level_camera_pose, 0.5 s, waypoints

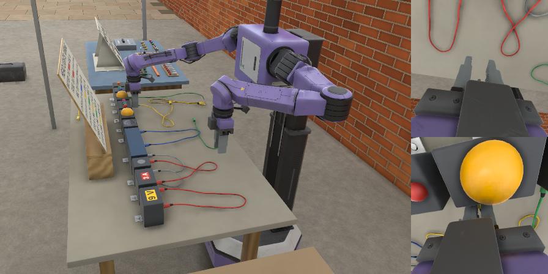R -314 726 1659, 0 100 0, -30 0 95, 11. L 81 622 1086, 0 100 0, -30 0 95, 30. Base. Camera 1569, 2 47 88, 100 -5 0
R422682665500600500470500595011 L520655522500600500470500595030 B500500500

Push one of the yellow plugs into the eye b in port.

R418681663499600499469501595000 B500500499
